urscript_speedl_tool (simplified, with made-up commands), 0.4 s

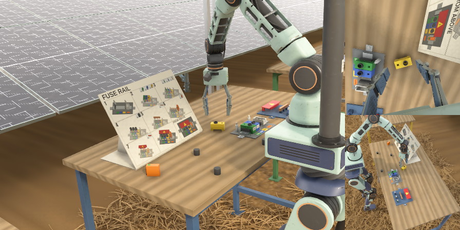R 146 553 1624, 0 100 0, -97 0 25, 80. Base. Camera 1491, -3 32 95, 100 8 0

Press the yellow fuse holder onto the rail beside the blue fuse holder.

speedl(in_tool([0.000, 0.005, 0.012, 0.00, 0.00, 0.00]), a=5)
rq_move(107)
set_base([0.000, 0.000, 0.000])
